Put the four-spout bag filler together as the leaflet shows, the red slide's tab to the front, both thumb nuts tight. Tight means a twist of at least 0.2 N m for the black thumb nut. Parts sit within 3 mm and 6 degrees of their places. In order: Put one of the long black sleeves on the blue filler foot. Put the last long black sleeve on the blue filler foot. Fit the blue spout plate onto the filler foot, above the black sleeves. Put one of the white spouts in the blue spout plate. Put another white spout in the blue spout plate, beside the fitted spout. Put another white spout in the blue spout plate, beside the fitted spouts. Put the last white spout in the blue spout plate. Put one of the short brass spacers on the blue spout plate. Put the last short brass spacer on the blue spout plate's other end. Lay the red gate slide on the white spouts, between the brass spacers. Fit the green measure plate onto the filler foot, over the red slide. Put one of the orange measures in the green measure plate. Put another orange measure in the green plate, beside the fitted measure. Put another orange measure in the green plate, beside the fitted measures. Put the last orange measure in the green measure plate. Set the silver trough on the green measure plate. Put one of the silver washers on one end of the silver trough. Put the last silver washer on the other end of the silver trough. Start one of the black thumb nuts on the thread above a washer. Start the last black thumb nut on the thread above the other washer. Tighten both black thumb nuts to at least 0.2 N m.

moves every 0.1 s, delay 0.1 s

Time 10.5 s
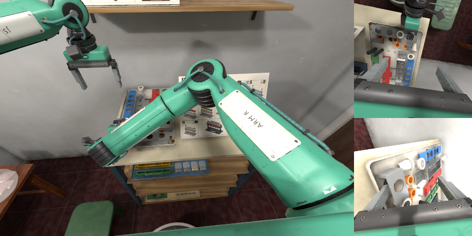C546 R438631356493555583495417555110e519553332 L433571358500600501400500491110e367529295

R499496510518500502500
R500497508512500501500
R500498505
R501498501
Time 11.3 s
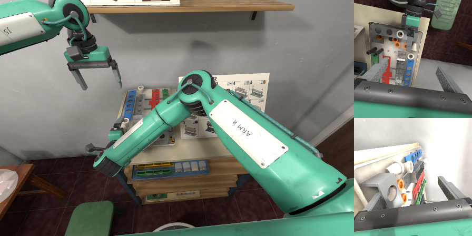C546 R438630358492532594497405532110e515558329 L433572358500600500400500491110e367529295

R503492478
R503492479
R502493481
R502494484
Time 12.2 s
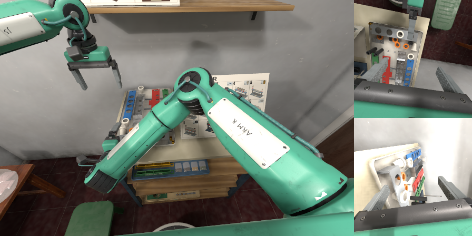C546 R440625345492532594497405532110e513555328 L433572358500600500400500491110e367529295

R510491495487502505500 L484505489500493500500
R516485492480504507500 L474508483500488500500
R520482490474507509500 L467511479500484500500
R522480489471509510500 L462512477500482500500
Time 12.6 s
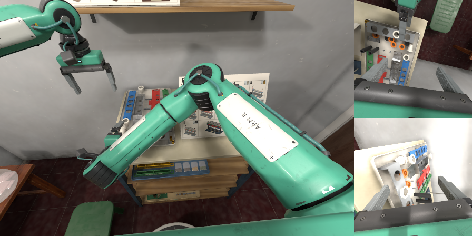C546 R443622344492547588504412547110e521553332 L427574354500600500402500481110e361531290

R523480488470510509500 L461513476500482500500
R523480487470511507500 L461513476500482501500
R523479487470511506500 L461513476499483501500
R523478487471513505500 L461512476499483500500e482511464
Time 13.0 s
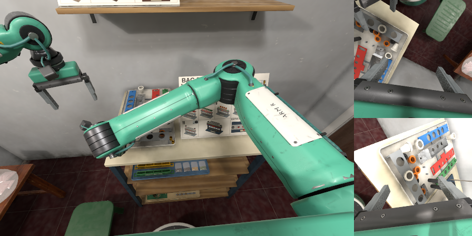C546 R452614339495579561523441578110e540554338 L410580345500600501410500456110e350538275

R523477486471514504500 L461513476500482500500
R522477485471514502500 L462512476500482500500
R521477486472513500500e519506502 L462512477499482500500
R517482489478511499500 L462512478499483501500
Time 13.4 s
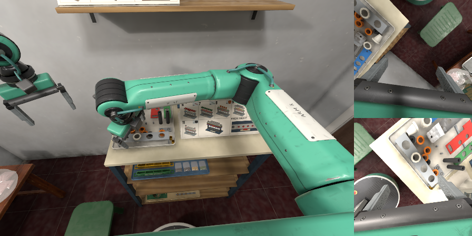C546 R461604334498597524541479589110e553558341 L393585335501600501425501434110e342543258

R513487493485508499500e510488500 L464512478500484501500
R507494495492504499500e505486500 L473509482500487501500
L482505488500491500500
L492502494
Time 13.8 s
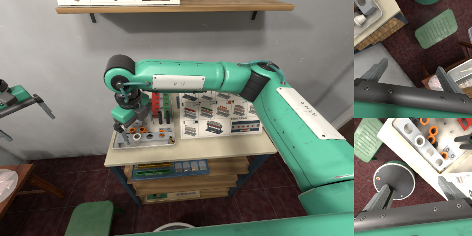C546 R466599331500600501552499586110e558555341 L379591327500600500442500419110e339550244

hold
hold
hold
L501499499
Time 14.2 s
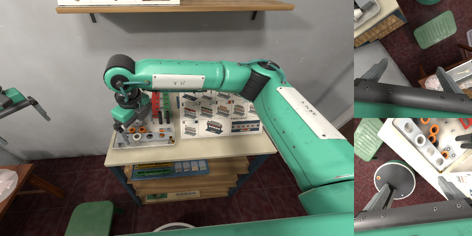C546 R466599330500600500552500586110e558555341 L376592325500600500445500417110e338551242

hold
L501498499
L502498498
hold
hold
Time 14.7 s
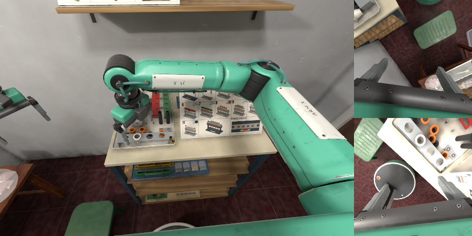C546 R466599330500600500552500586110e558555341 L376591325500600500444500417110e338551242

hold
R501496499 L501496499
R501489499e500491500 L501489499e500490503
R501482499e500482500 L501481499e500480502
R502478499e500478500 L502477499e500475502
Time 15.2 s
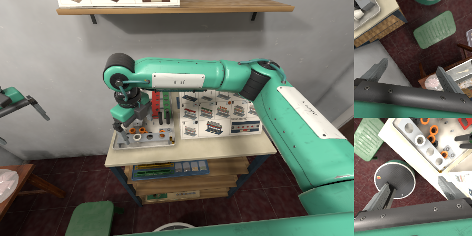C546 R466598330500600500552500586110e558556341 L376591325500600500444500417110e338552241

R502480499e500481500 L502479499e500479502
R501485499e499487500 L501485499e501485503
hold
R501498499
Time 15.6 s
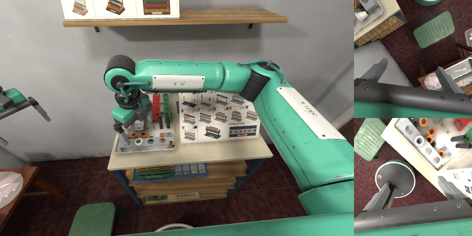C546 R466599330500600500552500586110e558555341 L376592325500600500444500417110e338551242

hold
hold
hold
B500499500
B503492502
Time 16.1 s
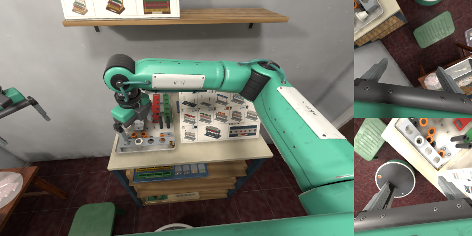C546 R466599330500600500552500586110e558555341 L376591325500600500444500417110e338550242

B506482504
B510470507
B514459508
B518450510
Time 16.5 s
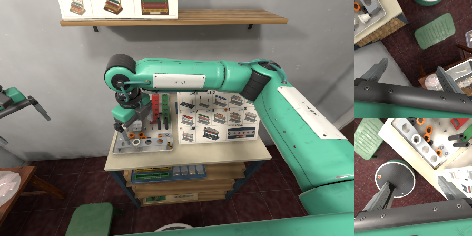C546 R467599331501600500552499586110e560555341 L377592325501600500444500417110e340550243

B520444512
B521440514
B521437514
B521437513
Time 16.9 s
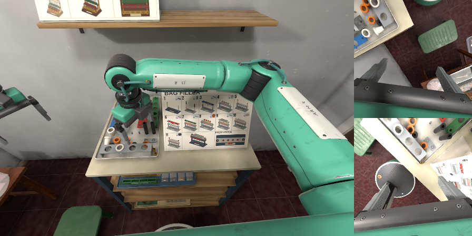C546 R467599331500600500552500586110e558555341 L377591325500600500444500417110e338550242

B521440513
B519445512
B517452510
B513461508
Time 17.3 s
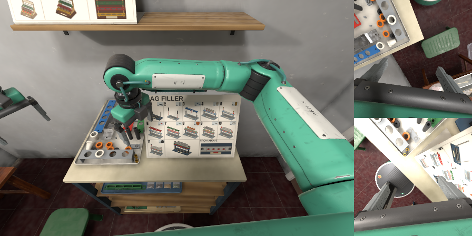C546 R466599330500600500552500586110e557555341 L376591325500600500444500417110e337550241

B510472506
B506484504
hold
hold
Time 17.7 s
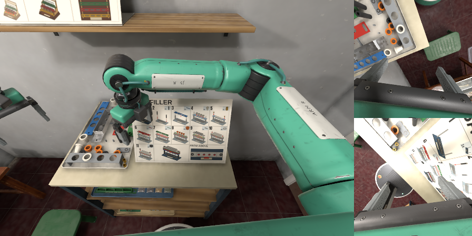C546 R466599330500600500552500586110e556555341 L376591325500600500445500417110e337551241

hold
hold
hold
R503499500
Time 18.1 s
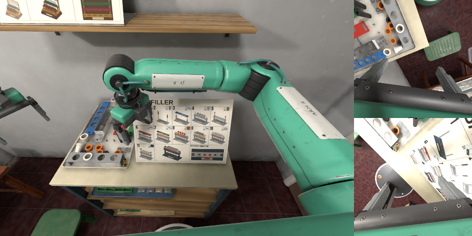C546 R466599330501600500552499586110e558555341 L376591325501600500445500417110e339551242

hold
hold
hold
hold
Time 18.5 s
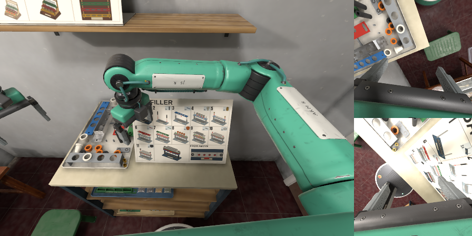C546 R466599330500600500552500586110e558555341 L376591325500600500444500417110e338550242

R498494502502503500460
R493489506505507500460
R482492514511514501460
R473498521516521503460
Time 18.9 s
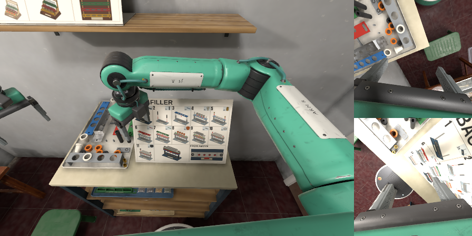C546 R465597332501600503555497583077e556553341 L376591325500600500444500417110e338550241

R466501525519525505472
R465500528521527507500
R464501529522527509500
R464503528522526511500
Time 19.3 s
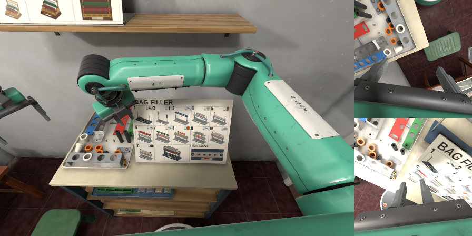C546 R451597342501596528581483557030e543547339 L376591325500600500445500417110e338550242

R465513527521524512500
R467525526520522513500
R473538522517518513500
R479546516514514511500
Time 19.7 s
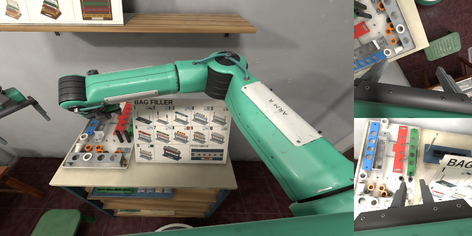C546 R436602354501583555597486519030e528548335 L377591325500600500444500417110e338550242

R485552512511510509500
R488551509509507507500
R492541506506505505500
R495528503504503504500
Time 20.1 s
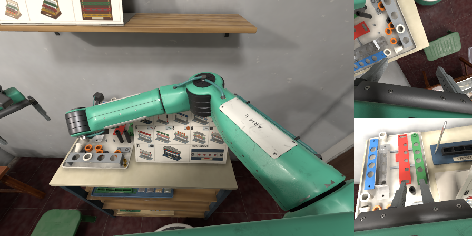C546 R429623360501573568600497501030e518561331 L377591325500600500444500417110e339550242

R498514502
hold
hold
hold
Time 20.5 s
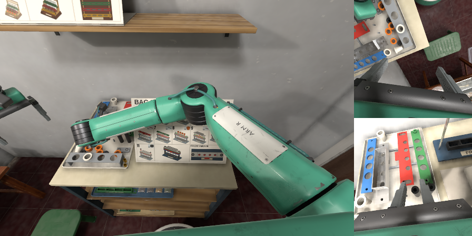C546 R427631361501571570600500499030e516567329 L377591325500600500444500417110e339550242

R502507499
R503515499
R503518499
R502514499
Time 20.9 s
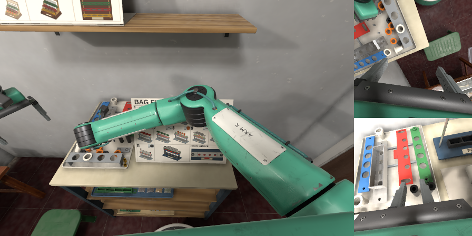C546 R427635362501571570600500499030e516568329 L377591325500600500444500417110e339550242

R501507499
hold
hold
R501499499500500500470
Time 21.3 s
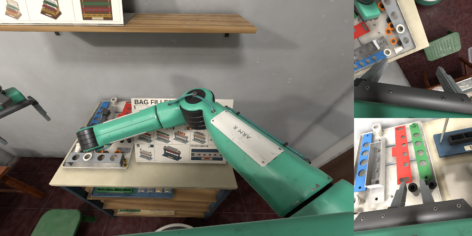C546 R427638362501571570600500499030e516571329 L377591325500600500444500417110e339550242

hold
hold
hold
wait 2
R501487499
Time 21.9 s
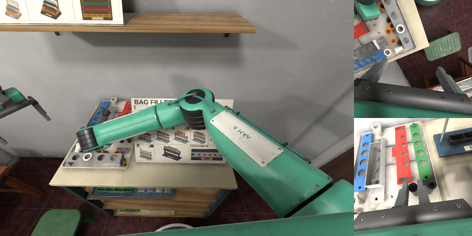C546 R427638362501571570600500499019e516571329 L377591325500600500444500417110e339550242

R502473500
R504458506499498500500
R506451512498496499500
R509450522497494498500
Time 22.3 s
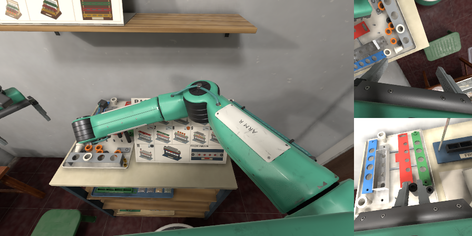C546 R428626363500572570600500501019e518565331 L377591325500600500444500417110e339550242

R511454529496491498500
R512457535495489498500
R515460536495488498500
R523468535494485498500
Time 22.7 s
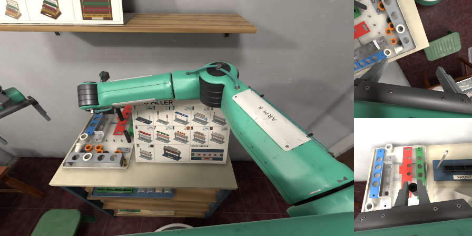C546 R432607376493576564599497514019e527554335 L377591325500600500444500417110e338550242

R533477531494481498500
R544486524494478499500
R551493515494477499500
R554498506494477499500
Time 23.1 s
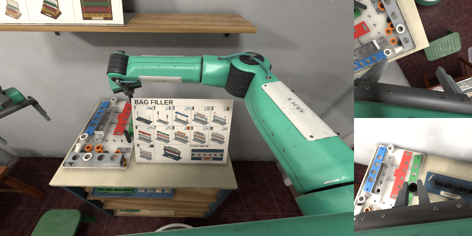C546 R447599388478582553591497542019e547550339 L377591325500600500444500417110e339550242

R554498498495477500500
R555498493497477501500
R555498491498478502500e567509490
R555499490498478503500e563509486
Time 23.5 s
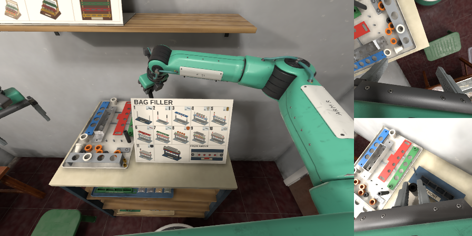C546 R470598388463584539572500570019e576553340 L376591325500600500445500417110e338550241

R555498491499478503500e561514482
R555497494500477504500e556517480
R555498498501477505500
R553498507502477507500
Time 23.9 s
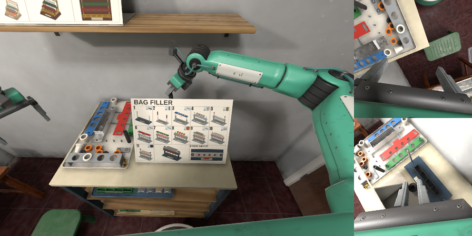C546 R492597386448582524546503589019e602557333 L376591325500600500444500417110e338550241

R550497516503477508500
R542497525503478508500
R533497530504481508500
R521499524504487506500
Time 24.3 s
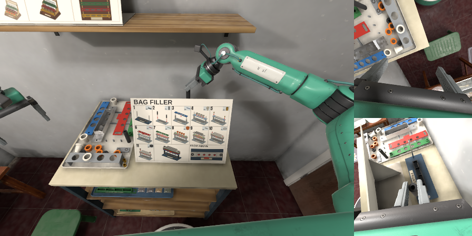C546 R512596394433574508515503599019e615566325 L376591325500600500444500417110e337551241

R512501515503493503500
R505500506502497501500
hold
R501499499500500500500
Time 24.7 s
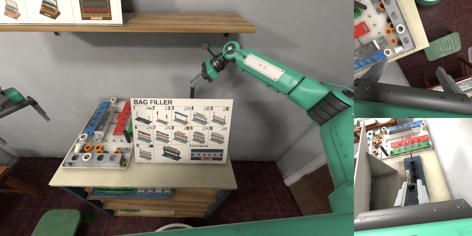C546 R516597400430571503505500600019e613570326 L376591325500600500444500417110e338551241

hold
R501500499
R502503499
R504507498501500500500
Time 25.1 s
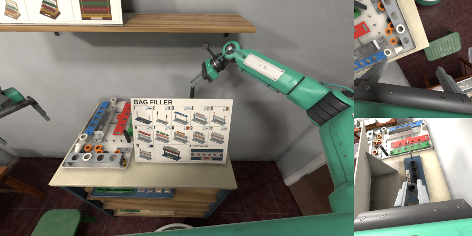C546 R516597400430571503505500600019e613570326 L376591325500600500444500417110e338551241

R503508498
R502507499
R501507499
R501507499
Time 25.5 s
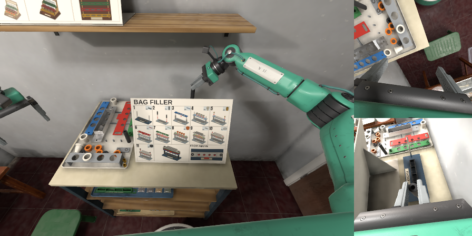C546 R517600400430571504505500600019e614571325 L376591325500600500444500417110e338551241

R501507499
R501506499
R501506499
R501505499
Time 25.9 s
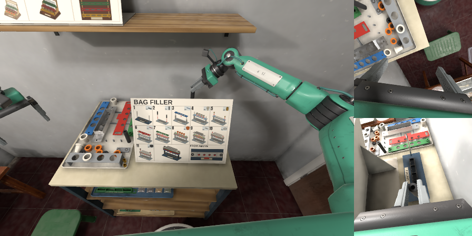C546 R517604399430571504505500600019e614573325 L376591325500600500444500417110e338551241

R501504499
hold
hold
R501501499
R501497499500500500500
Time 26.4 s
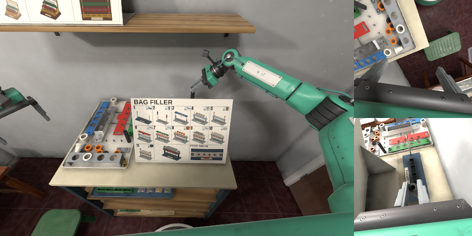C546 R517604400429571504505499600019e614573325 L376591325500600500444500417110e338551242

hold
hold
R501499499
R501501499
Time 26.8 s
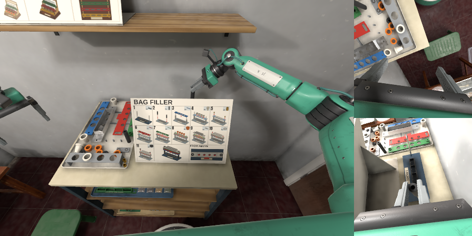C546 R517603399429571504505500600019e614573325 L376591325500600500444500417110e338551241

R501504499
R500504499
hold
R500505499
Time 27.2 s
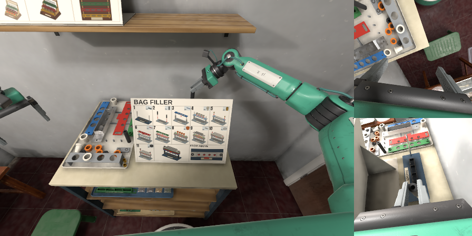C546 R517604400429570504505499600019e614573325 L376591325500600500444500417110e338551242

hold
hold
R501501499
R501497499
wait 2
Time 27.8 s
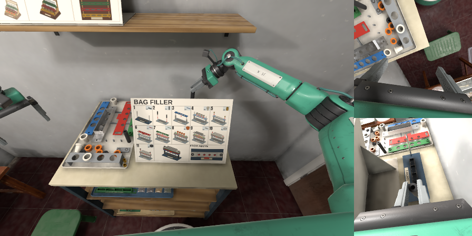C546 R517603400429571504505500600019e614573325 L376591325500600500444500417110e338550241

R501499498
R501501499
R501504499
R500505499
